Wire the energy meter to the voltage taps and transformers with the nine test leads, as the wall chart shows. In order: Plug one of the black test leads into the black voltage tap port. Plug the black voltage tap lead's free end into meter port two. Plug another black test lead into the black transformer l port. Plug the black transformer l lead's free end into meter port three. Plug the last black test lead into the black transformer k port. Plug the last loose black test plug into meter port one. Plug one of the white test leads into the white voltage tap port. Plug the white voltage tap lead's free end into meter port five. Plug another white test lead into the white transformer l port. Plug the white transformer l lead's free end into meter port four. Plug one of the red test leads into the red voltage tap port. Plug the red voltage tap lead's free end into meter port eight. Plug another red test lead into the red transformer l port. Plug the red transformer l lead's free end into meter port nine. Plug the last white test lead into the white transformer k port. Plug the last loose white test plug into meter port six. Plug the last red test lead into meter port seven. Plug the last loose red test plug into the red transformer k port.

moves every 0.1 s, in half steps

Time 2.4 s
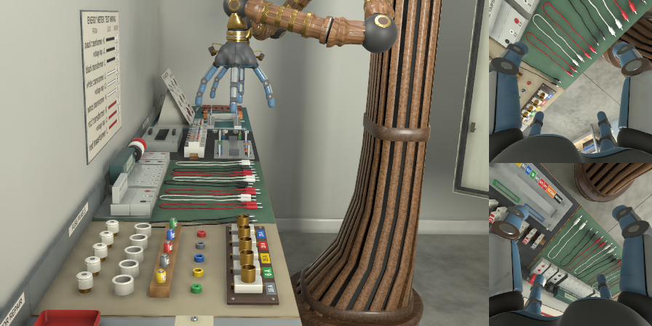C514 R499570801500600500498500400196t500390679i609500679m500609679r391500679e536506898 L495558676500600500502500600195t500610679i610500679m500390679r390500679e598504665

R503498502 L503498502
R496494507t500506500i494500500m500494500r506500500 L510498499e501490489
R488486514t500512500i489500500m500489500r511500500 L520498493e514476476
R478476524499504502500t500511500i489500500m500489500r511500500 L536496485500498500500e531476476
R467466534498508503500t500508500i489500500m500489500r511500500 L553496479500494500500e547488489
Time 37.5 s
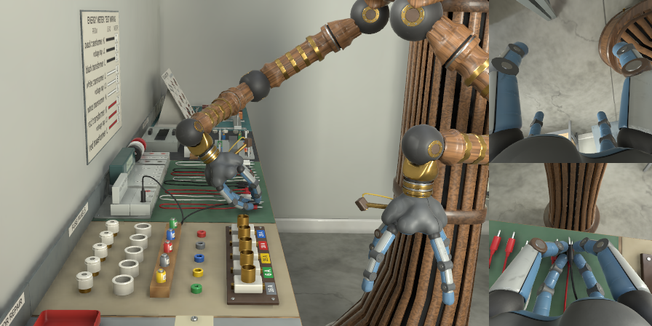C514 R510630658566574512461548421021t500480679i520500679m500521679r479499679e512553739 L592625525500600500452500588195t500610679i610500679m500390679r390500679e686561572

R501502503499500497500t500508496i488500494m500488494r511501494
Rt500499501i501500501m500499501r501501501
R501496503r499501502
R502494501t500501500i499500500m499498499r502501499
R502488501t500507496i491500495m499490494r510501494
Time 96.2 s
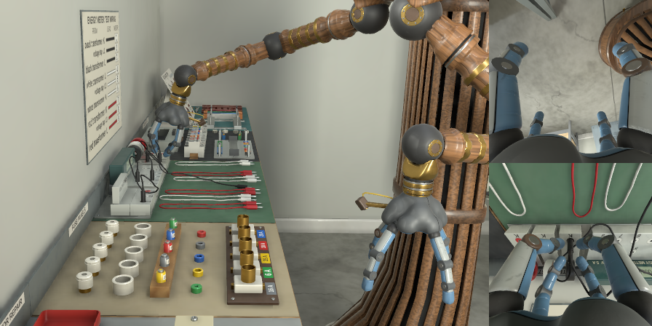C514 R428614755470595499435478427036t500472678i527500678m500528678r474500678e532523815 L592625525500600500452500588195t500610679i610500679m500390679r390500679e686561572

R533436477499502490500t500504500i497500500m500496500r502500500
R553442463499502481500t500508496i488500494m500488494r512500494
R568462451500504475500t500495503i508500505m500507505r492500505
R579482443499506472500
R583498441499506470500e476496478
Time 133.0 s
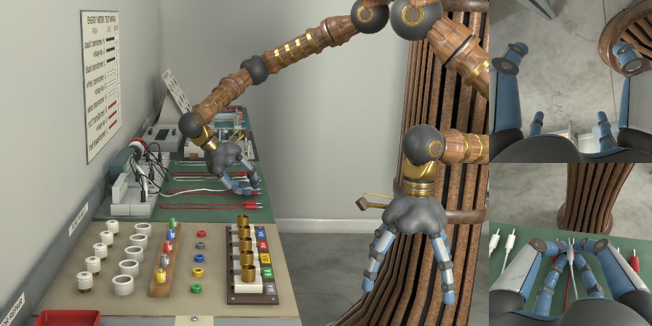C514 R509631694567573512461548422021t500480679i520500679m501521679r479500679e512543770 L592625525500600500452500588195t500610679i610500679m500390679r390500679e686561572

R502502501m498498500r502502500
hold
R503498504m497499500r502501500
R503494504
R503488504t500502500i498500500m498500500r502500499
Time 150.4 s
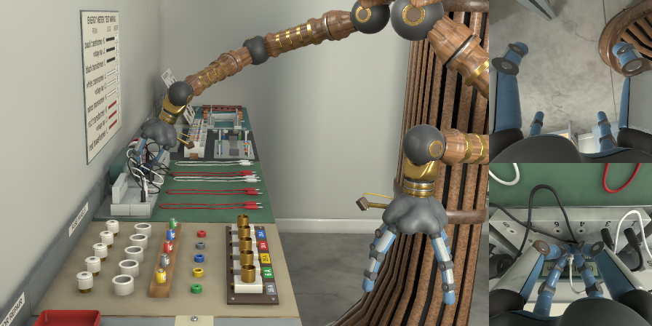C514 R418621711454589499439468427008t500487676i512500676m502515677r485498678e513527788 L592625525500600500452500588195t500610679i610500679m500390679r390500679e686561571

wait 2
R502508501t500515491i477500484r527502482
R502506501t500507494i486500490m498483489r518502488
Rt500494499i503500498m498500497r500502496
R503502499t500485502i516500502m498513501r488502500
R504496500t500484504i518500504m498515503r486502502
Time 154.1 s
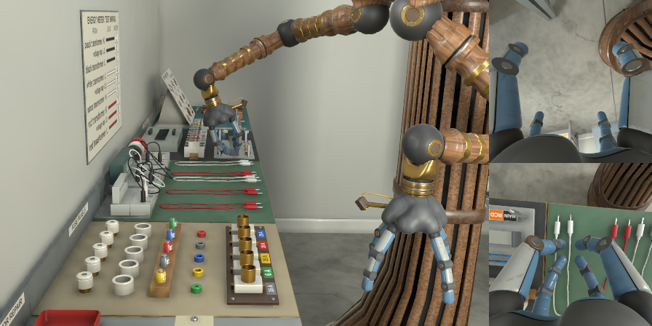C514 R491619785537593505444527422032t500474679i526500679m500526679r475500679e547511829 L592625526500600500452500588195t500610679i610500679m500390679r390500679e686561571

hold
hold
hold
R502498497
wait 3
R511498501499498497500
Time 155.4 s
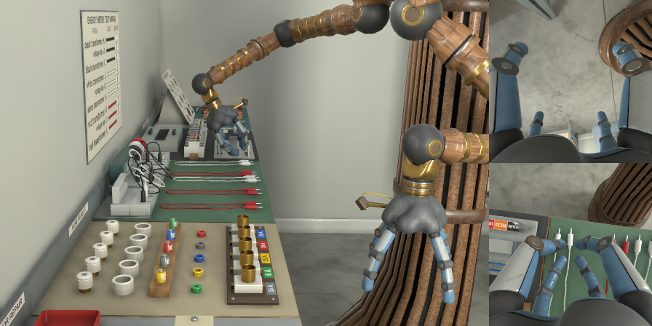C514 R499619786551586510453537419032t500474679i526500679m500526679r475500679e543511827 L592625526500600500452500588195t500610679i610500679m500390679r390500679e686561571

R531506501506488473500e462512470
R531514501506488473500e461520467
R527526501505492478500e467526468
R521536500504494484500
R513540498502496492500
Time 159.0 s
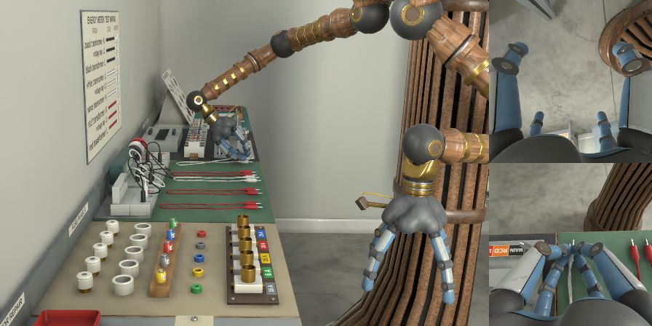C514 R505628796568573500449548429012t500488678i511501677m503519678r485498678e541521822 L592625526500600500452500588195t500610679i610500679m500390679r390500679e686561572

R500500500t500498500i501499500m497498499r502502499
R498504499t500494501i506499501m497500500r498502500
R498506499t500492501i509499501m497502501r495503501
R500508500
R500510500t500499500i503500501m496500501r497504501
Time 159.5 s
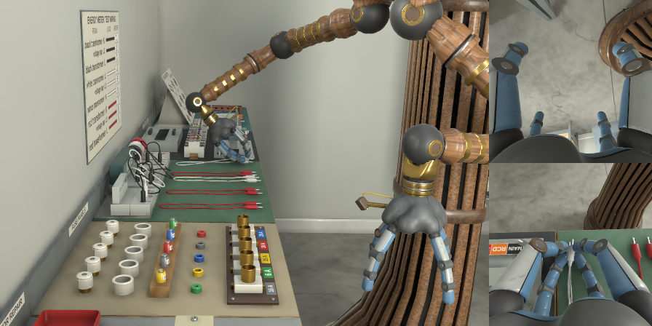C514 R504630796568573500449548429021t500480679i519500678m502521679r480499679e540522821 L592625525500600500452500588195t500610679i610500679m500390679r390500679e686561572

R501508498t500501500m496498500
hold
Rm499497500r501502500
R502496501
R502492501m499498499
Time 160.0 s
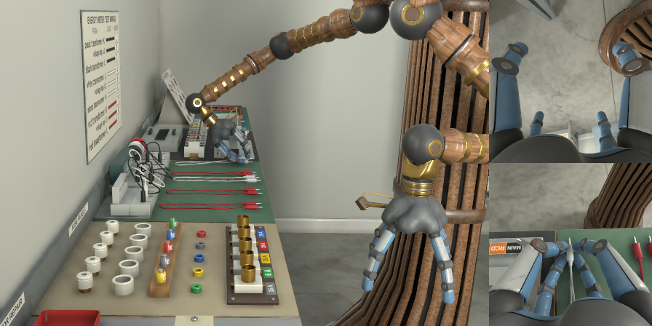C514 R504630796568573500449548429019t500481679i519500679m499520680r480500680e540523821 L592625525500600500452500588195t500610679i610500679m500390679r390500679e686561572

R503488499t500502500i498500500m500497499
R502484497t500507497i489500495m500487494r512500494
R501480494t500513492i480500488m500478487r522500487e496484503
R496474486t500511493i484500490m500480488r519500489
R490470481m499485491r516501491
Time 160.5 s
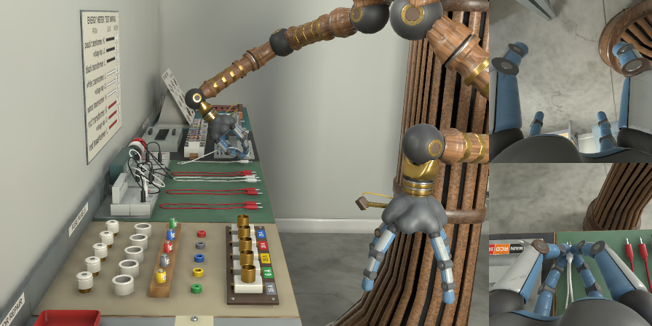C514 R503625794568573500449548429008t500486676i512500676m501513677r484499677e540520822 L592625526500600500452500588195t500610679i610500679m500390679r390500679e686561572

R481470476t500509495i487500492m498484491r517502490
R478472474t500510494i486499491m497483490r518502489
R486482483i485499491m497482489r519502489
Rt500511494
R502500501i484500490m497481488r520502488
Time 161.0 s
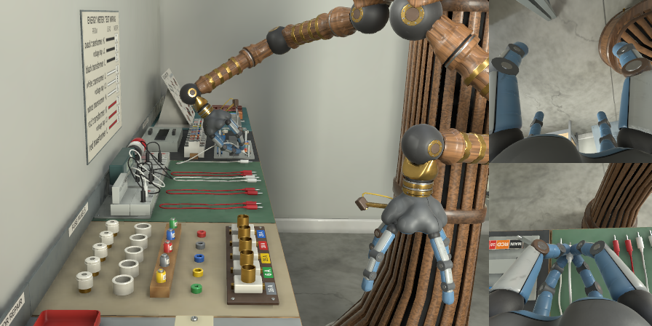C514 R499621790568573500449548429008t500486676i512500675m501514677r484499677e537518820 L592625525500600500452500588195t500610679i610500679m500390679r390500679e686561572

Rt500511493r521502487
Rm497480487
Ri483499489m497479487r522502486
R501496498t500512493m497478486
R497484498r523502485
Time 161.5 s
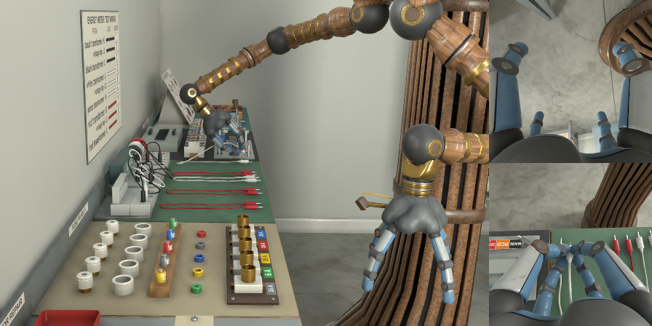C514 R499621790568573500449548429008t500487676i512500675m501514677r484499677e537518820 L592625525500600500452500588195t500610679i610500679m500390679r390500679e686561572

R489472499t500512492i482499488m497478485r524502484
R471464498500500504500t500513492i481499488m497477485e487476495
R451460493501500510500e478470490
R430456491501500519500i480499487m496476484r525503483e480466491
R417458488500500530500e486466497
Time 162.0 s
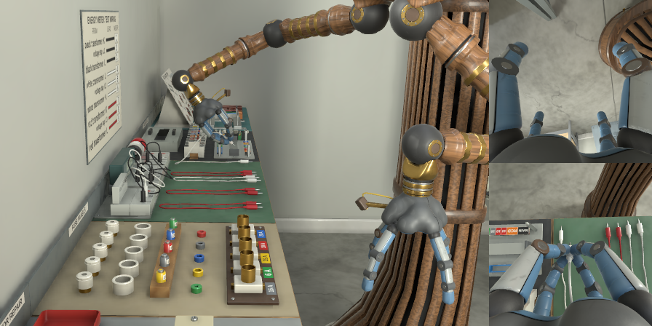C514 R485610788560580500444542429007t500487676i511500675m501514677r484499677e533511819 L592625525500600500452500588195t500610679i610500679m500390679r390500679e686561572

R412462490499498534500i481499487e489464499
R412468490500498537500e491470500
R408470488501500539500e497476501
R407472487499500538500e498480499
R408478485499498538500e495484497
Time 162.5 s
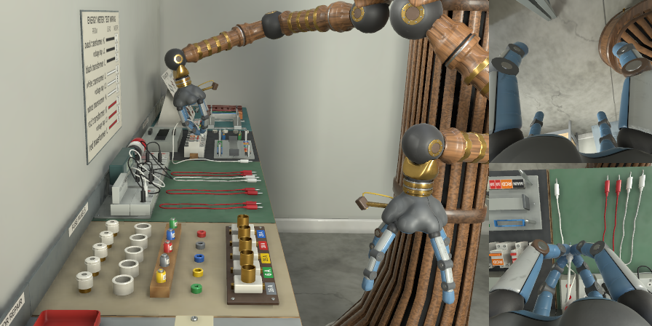C514 R458603785530595501434522428007t500487676i511500675m500514677r484499677e531503818 L592625525500600500452500588195t500610679i610500679m500390679r390500679e686560572

R409482482499498538500e495490497
R409482475501498539500e494496494
R411486471501498539500e492498493
R411494467499500538500e491506491
R412500465499500538500t500514491i479500486m500475483r526501483e489512487
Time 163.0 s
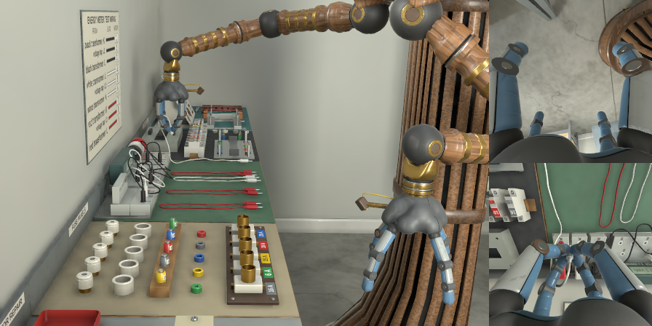C514 R431600778496600501431498427007t500487676i511500675m501514677r484499677e528502816 L592625525500600500452500588195t500610679i610500679m500390679r390500679e686561572

R417516463499498534500e482522479
R425534466501498528500e475532470
R447548473500500516500e476536469
R469552483e481538469
R488544493e491532479
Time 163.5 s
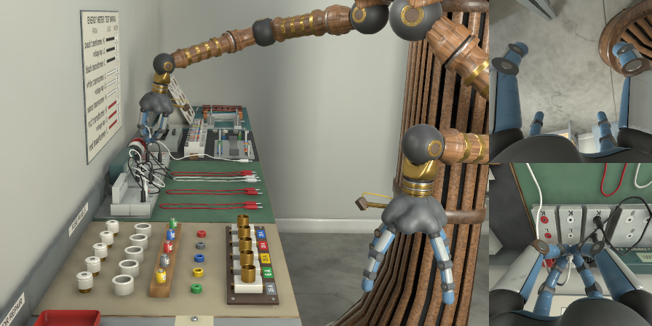C514 R415610770481598501433488427007t500487676i511500675m501513677r484499677e522510808 L592625525500600500452500588195t500610679i610500679m500390679r390500679e686561572

R500532500e497522489
R504516500e500512496
R503504499e499504497
Re499502497
hold
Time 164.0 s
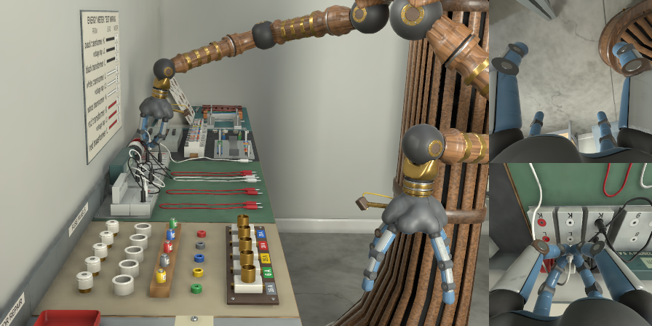C514 R415614770480598501433487427007t500487676i511500675m501513677r484499677e521513807 L592625525500600500452500588195t500610679i610500679m500390679r390500679e686561572

hold
hold
hold
hold
hold
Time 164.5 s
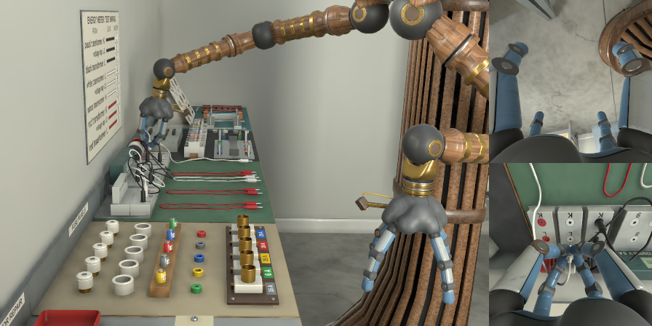C514 R415614771480598501433487427007t500487676i511500675m501513677r484499677e521513807 L592625525500600500452500588195t500610679i610500679m500390679r390500679e686561572

hold
hold
hold
R503504502499498502500
R503512502498498503500
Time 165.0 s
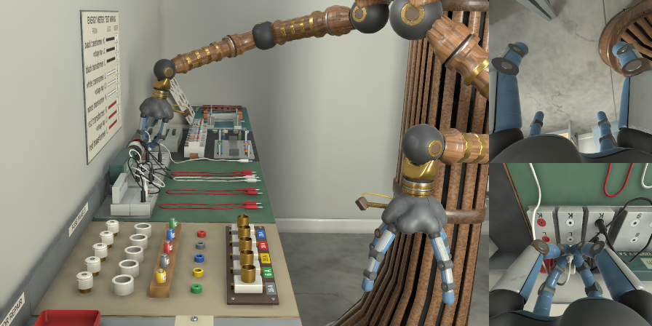C514 R415615771479598501434487426007t500487676i511500675m501513677r484499677e522513807 L592625525500600500452500588195t500610679i610500679m500390679r390500679e686561572

R503514502
R503512499
R503510499
R503510499
hold
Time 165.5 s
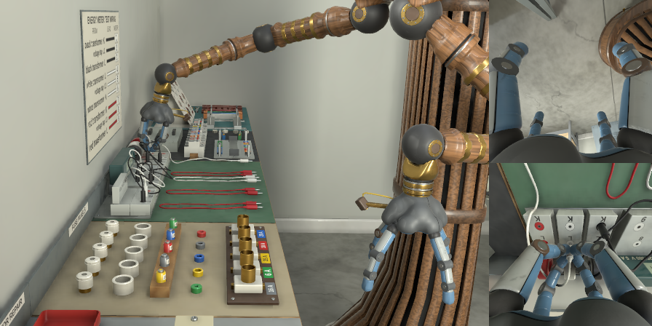C514 R415618771479598500434486426007t500487676i511500675m501513677r484499677e522516807 L592625525500600500452500588195t500610679i610500679m500390679r390500679e686561572

hold
hold
R502500501
R502506501
R502510501
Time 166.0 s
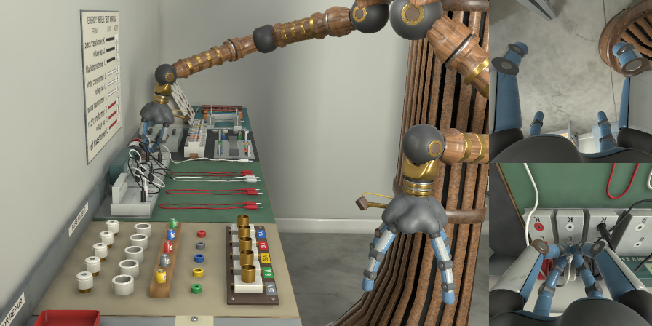C514 R415619771479598500434486426007t500487676i511500675m501513677r484499677e522516807 L592625525500600500452500588195t500610679i610500679m500390679r390500679e686561572

R502512501
R502514501
R502514501
R503516499502500501500
R503518499503500499500
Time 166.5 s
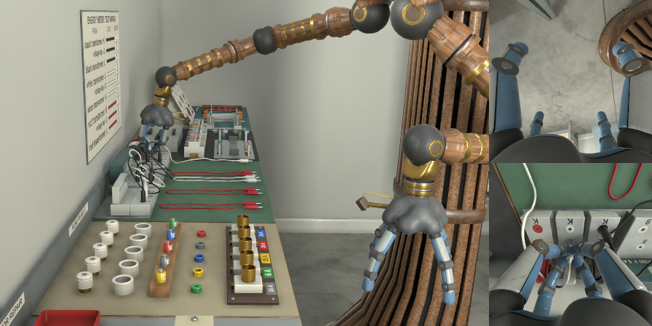C514 R415621771478598501434486426007t500487676i511500675m501514677r484499677e522518806 L592625525500600500452500588195t500610679i610500679m500390679r390500679e686561572

R503520499
hold
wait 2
R503508502t500511493i483500488m499478485r522501485
R503506502t500500498i496500496m499493493r509501493
Rt500488502i512500502m499509500r493501500
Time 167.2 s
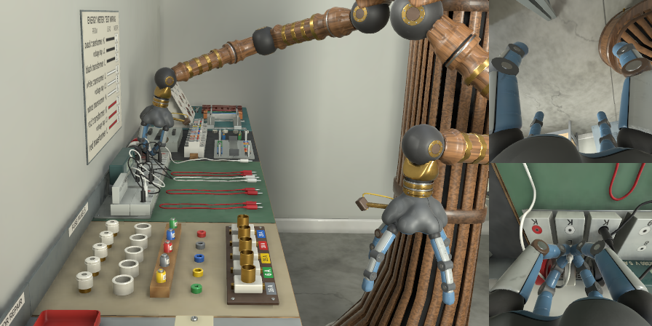C514 R415622771479598502434487426008t500486675i512500674m501514677r484499677e522518805 L592625525500600500452500588195t500610679i610500679m500390679r390500679e686561572

R504502500t500484503i518500504m499515502r487501502
R507494499t500485504i519500506m499517504r486501503
R507486499t500494502i510500503m499514503r489500503
R504478500i503500501m499510502r493500502
R504468500t500503500i497500500m500500501r501500501
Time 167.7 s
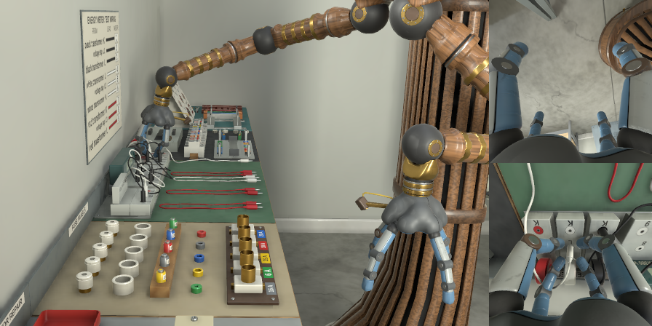C514 R416621771479598502434487426042t500470679i530500679m500531679r470500679e523517807 L592625525500600500452500588195t500610679i610500679m500390679r390500679e686561572

R510454503t500504498i494500497m500493497r506500497
R522442510501500498500t500514493i479500489m500476489r522500489e511464525
R548446520500500491500t500501500i498500500m500496500r502500500e522458535
R573456529500500484500t500505498i492500497m500492497r509500497e531466540
R590476536498500478500t500494504i509500506m500508505r491500505e534480537
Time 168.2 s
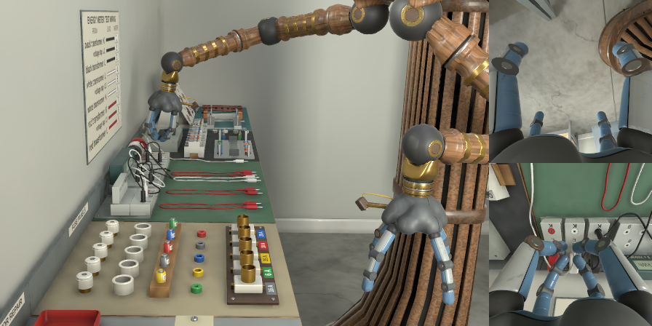C514 R426607774484599502433491426023t500478676i519500675m500521676r481500676e528508815 L592625525500600500452500588195t500610679i610500679m500390679r390500679e686561572

R596494537498500474500t500504499i495500498m500494498r506500498e534488533
R598508538499500472500t500496502i507500503m500506503r493500503e528492527
R598512538499500472500i505500502e528498524
R596512537499500472500t500496502r493500503e527500522
R598516538500500470500e526502519
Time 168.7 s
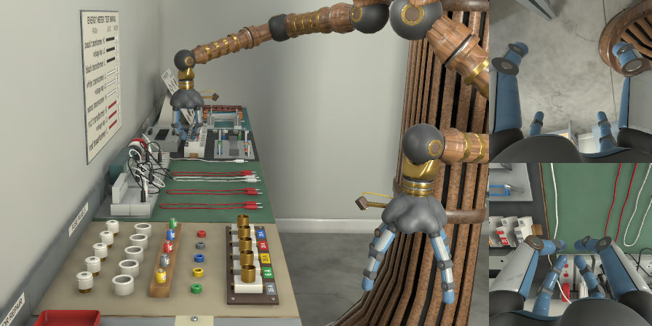C514 R453608785507600501432506427030t500475678i524500678m500525678r476500678e538506824 L592625525500600500452500588195t500610679i610500679m500390679r390500679e686561572

R598520538500500470500e521502516
R596522537500500470500
R593526535499500472500
R589528533500500475500
R578528529502500480500e517508510
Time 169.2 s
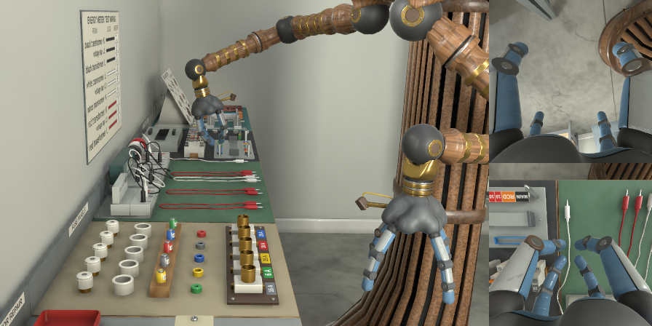C514 R479615795531595502436522427032t500474679i525500678m500526678r475500679e546508830 L592625526500600500452500588195t500610679i610500679m500390679r390500679e686561571

R563524523501500487500
R546518516499500493500
R533514511500500496500
R518506505
hold
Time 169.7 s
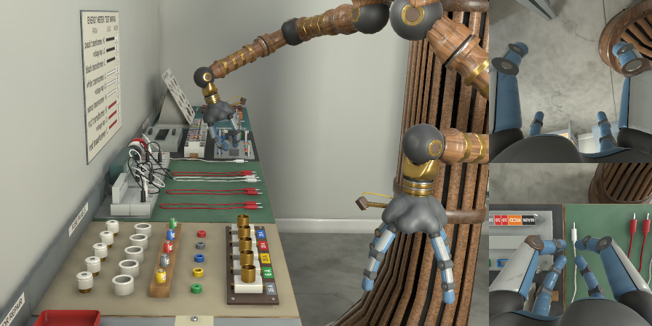C514 R490619799538593502438527427032t500474679i525500678m500526678r475500679e551509832 L592625526500600500452500588195t500610679i610500679m500390679r390500679e686561571

hold
hold
R514498496
R526500494
R538506494499500497500
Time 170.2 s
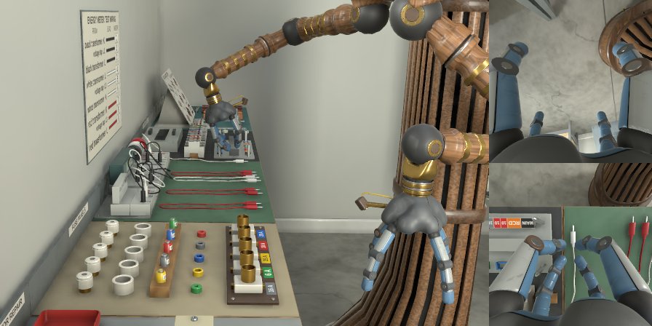C514 R492619798538593502438527427032t500474679i525500678m500526678r475500679e553509833 L592625526500600500452500588195t500610679i610500679m500390679r390500679e686561571

R543514492500500496500e512502507
R537530491
R524542493499500497500
R514544496
R507536499
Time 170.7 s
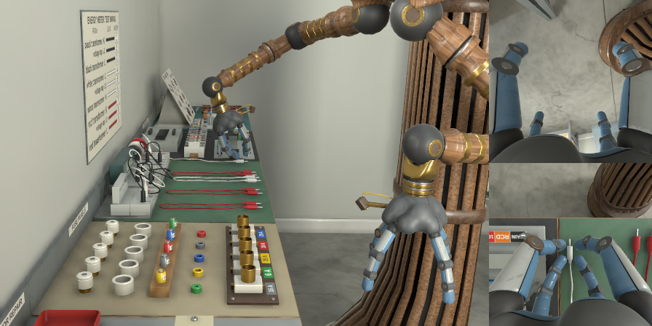C514 R501628797541591501438528427032t500474679i525500678m500526678r475500679e555514833 L592625526500600500452500588195t500610679i610500679m500390679r390500679e686561571

R503524499
R502514501
R502506501
hold
Rm499501501
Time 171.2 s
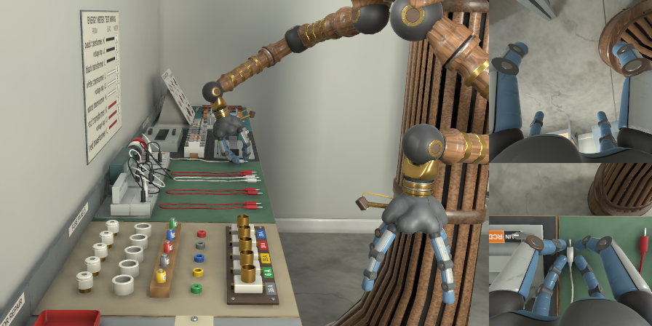C514 R500632797540592502438528426031t500474679i525500678m501525678r476499678e555517833 L592625525500600500452500588195t500610679i610500679m500390679r390500679e686561571

Rt500503500i498500500m499499501r501501501
R503504499t500505500i496500500m499497501r503501501
Rt500505500i496500500m499497501r504501501
R505504498501500498500t500505500i495500500m499496500r504501500
Rt500505500i495500500m499496500r505501500
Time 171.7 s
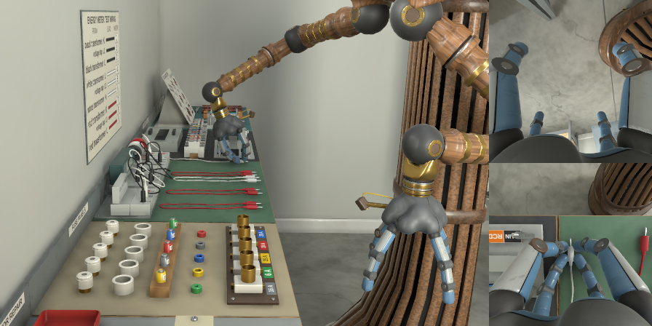C514 R500632797540591502438529427020t500481679i520500679m501521678r480499679e555517833 L592625525500600500452500588195t500610679i610500679m500390679r390500679e686561571

Rt500505500i495500500m499501500r500501500
Rt500505500i495500500
Rt500505500i495500500
Rt500502500i497500500
Rt500502498i496500497m499496499r504501498
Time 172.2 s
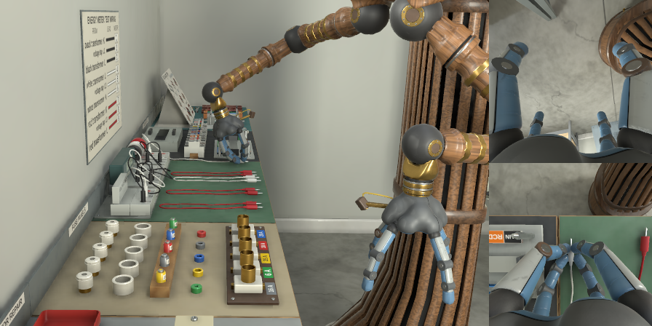C514 R500632797541591502438529427015t500487679i514500679m501521678r481499678e555517833 L592625525500600500452500588195t500610679i610500679m500390679r390500679e686561571

Rt500503497i494500496m499493498r507501497
Ri495500496m499494497
R503502499t500503498i495500497m499494497r507501497
R503504499t500502499
Rm498495498
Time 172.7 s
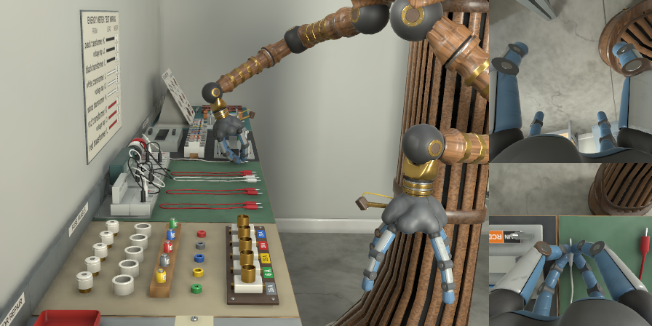C514 R500633797541591502439529427011t500489677i513500677m502519677r483498678e555517832 L592625525500600500452500588195t500610679i610500679m500390679r390500679e686561571

R503504499
hold
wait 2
R504496497
R503486495
R500474488r506503497e495480502
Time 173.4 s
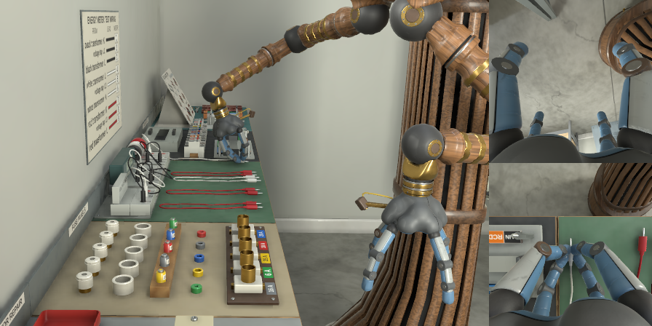C514 R500631796541591502439529427010t500489677i512501677m502519677r483498677e555517833 L592625526500600500452500588195t500610679i610500679m500390679r390500679e686561571

R495462477500502500500t500502499r506502498
R489460457501506498500m498495498
R486464439500510496500
R484476443498508495500r505502497
R491490470
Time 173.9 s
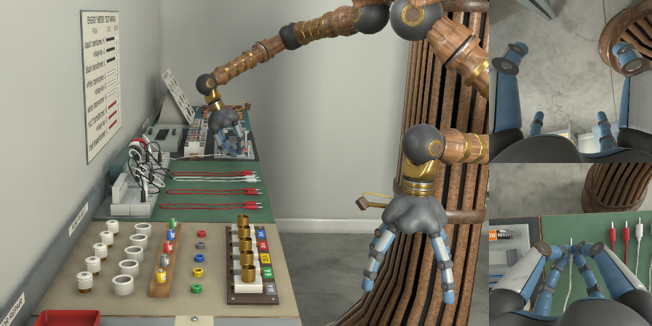C514 R497623784543590500435531430009t500490677i512501677m502518678r484498678e549514830 L592625525500600500452500588195t500610679i610500679m500390679r390500679e686561571

hold
R503498502500502500500
Rt500499501i499499500m498499499r502502499
hold
Rm498498499
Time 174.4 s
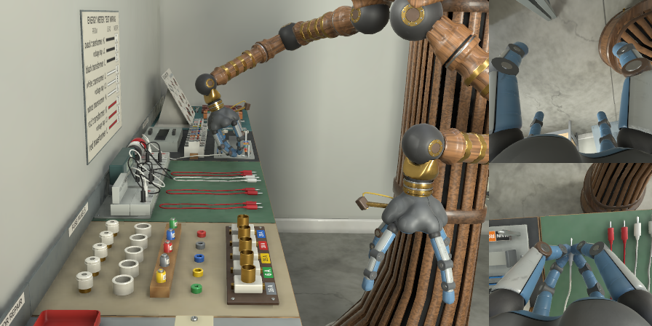C514 R497622784544590499435531431011t500489678i513501677m502519678r483498678e549514830 L592625526500600500452500588195t500610679i610500679m500390679r390500679e686561571

hold
R497496485500502500500t500502499i497499498m498496498r504502498
R491490458499506497500t500503498i495499497m498495497r505502497
R484490438500508496500t500500499i499499499m498498499r502502499
R480494432501508494500e455512466
